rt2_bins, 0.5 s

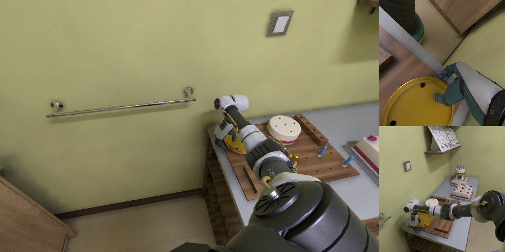R 374 -589 35, -16 -38 -91, 35 84 -42, 40, tips 15 19 124, 24 73 125, 6 75 125, -10 40 66, -22 40 59. Base. Head -41 44. Camera 52 -58 717, 54 -47 -70, -66 -76 0

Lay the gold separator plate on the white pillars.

0 127 125 131 104 139 128 144 128 128 128 128 128 128 128 128 128 128 128 128 128 128 128 128 128 128 128 128
